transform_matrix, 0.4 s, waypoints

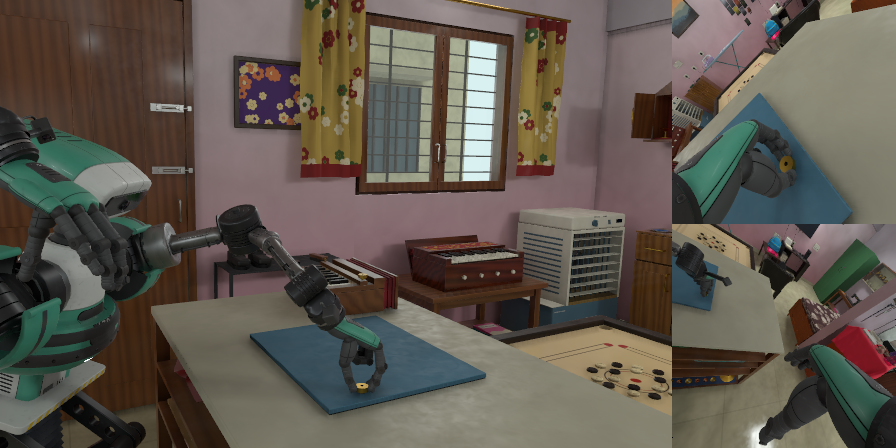R 343 -384 318, 0 0 -100, 100 0 0, 96, tips 15 -12 123, 21 106 124, 4 106 125, -13 107 122, -28 104 102. L 666 5 29, 1 0 -100, -92 -39 -1, 19, tips 15 -30 124, 23 -63 125, 6 -65 125, -10 -40 65, -21 -39 58. Base. Camera 718 -963 466, -11 98 -13, 99 11 2
right matrix: 0.000 1.000 -0.002 0.343 1.000 0.000 0.001 -0.384 0.001 -0.002 -1.000 0.318; gripper: 0.096; thumb: 0.015 -0.012 0.123; index: 0.021 0.106 0.124; middle: 0.004 0.106 0.125; ring: -0.013 0.107 0.122; little: -0.028 0.104 0.102
left matrix: 0.388 -0.922 0.011 0.666 -0.922 -0.388 -0.003 0.005 0.007 -0.009 -1.000 0.029; gripper: 0.019; thumb: 0.015 -0.030 0.124; index: 0.023 -0.063 0.125; middle: 0.006 -0.065 0.125; ring: -0.010 -0.040 0.065; little: -0.021 -0.039 0.058
base: 0.000 0.000 0.000

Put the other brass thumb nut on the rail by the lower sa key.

right matrix: 0.000 1.000 -0.002 0.343 1.000 0.000 0.000 -0.384 0.000 -0.002 -1.000 0.318
left matrix: 0.364 -0.931 0.011 0.632 -0.931 -0.364 -0.003 -0.021 0.007 -0.009 -1.000 0.076; gripper: 0.004; thumb: 0.016 -0.039 0.122; index: 0.023 -0.059 0.124; middle: 0.006 -0.060 0.123; ring: -0.010 -0.040 0.061; little: -0.021 -0.039 0.055
